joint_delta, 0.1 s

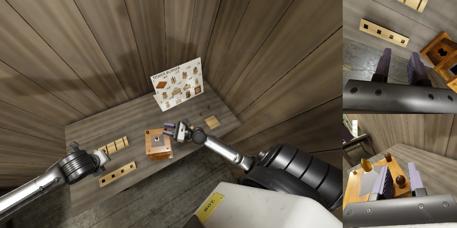R joints -21 22 -10 127 68 -21 -50, 386 -152 1066, 79 61 -3, 61 -79 -1, 30. L joints 100 39 -123 124 68 -63 90, 441 166 1093, 21 0 -98, -1 -100 0, 32. Torso joints 516. Base. Head -40 63. Camera 208 -41 1645, 35 -29 -89, -65 -76 0

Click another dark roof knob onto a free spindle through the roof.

R495503504506501499502500 L499500500500500500501500 E500500
